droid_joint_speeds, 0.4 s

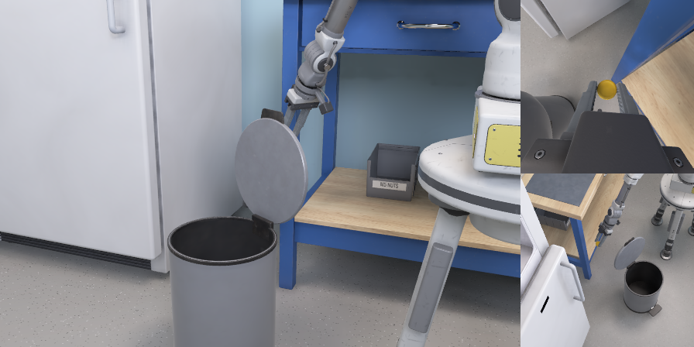R joints 43 61 7 89 95 -4 -98, 531 -405 273, 39 -30 -87, -63 -78 -1, 31. Torso joints 44. Camera 117 918 607, 33 -89 -31, -94 -35 0

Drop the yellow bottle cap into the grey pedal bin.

[-0.32, -0.33, -0.04, 0.21, -0.28, 0.00, 0.37, 0.69, 0.000]
